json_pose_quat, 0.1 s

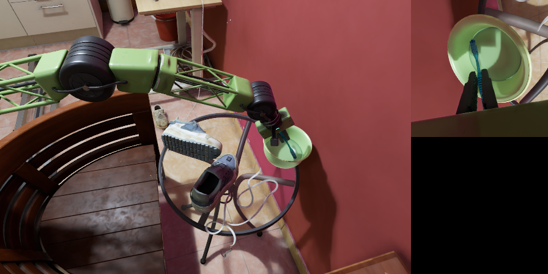R 1307 15 724, 54 2 -84, -84 -11 -54, 10. Base. Camera 984 -539 1470, 4 61 -79, 100 -5 1
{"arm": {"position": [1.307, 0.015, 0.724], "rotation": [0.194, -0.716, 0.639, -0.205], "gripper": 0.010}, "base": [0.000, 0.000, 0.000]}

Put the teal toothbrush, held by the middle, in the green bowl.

{"arm": {"position": [1.307, 0.015, 0.700], "rotation": [0.194, -0.716, 0.639, -0.206], "gripper": 0.007}}
